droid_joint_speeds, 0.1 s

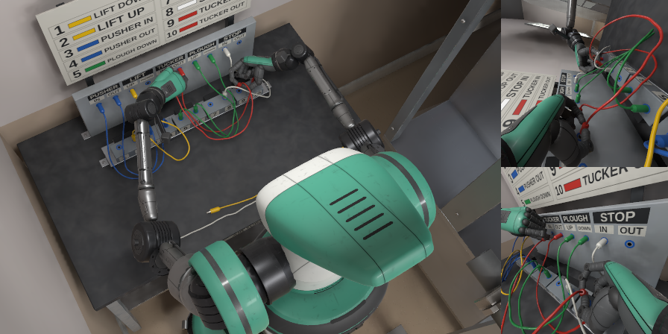R joints 40 21 -13 52 81 -70 -18, 589 -170 76, -23 71 -67, 94 33 3, 0, tips 15 37 106, 27 55 108, 6 45 62, -10 44 55, -22 42 51. L joints 45 12 -31 69 64 -50 -87, 659 21 143, 67 -13 -73, 0 98 -18, 2, tips 18 -34 107, 18 -57 108, 7 -45 62, -10 -44 56, -22 -42 51. Torso joints 359. Base. Camera -141 326 1492, 31 -26 -91, -51 -86 7

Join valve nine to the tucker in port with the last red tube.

[0.31, 0.04, -0.28, -0.21, -0.28, -0.24, 0.53, 0.99, 0.000, 0.000, 0.000, 0.000, 0.000, 0.000, 0.000, 0.000, 0.000, 0.000, 0.000, 0.000, 0.000, 0.000, 0.000, 0.05, 0.00, 0.02, -0.09, 0.14, -0.07, -0.17, 1.00, 0.000, 0.000, 0.000, 0.000, 0.000, 0.000, 0.000, 0.000, 0.000, 0.000, 0.000, 0.000, 0.000, 0.000, 0.000, 0.000, 0.000, 0.000, 0.00]
